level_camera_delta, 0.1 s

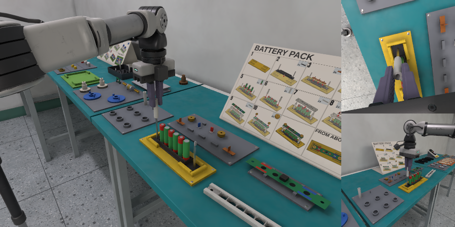R -47 272 621, 0 100 0, 80 0 60, 13. Base. Camera 409, -1 45 89, 100 1 0

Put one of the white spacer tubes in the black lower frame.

R500504500500500500496
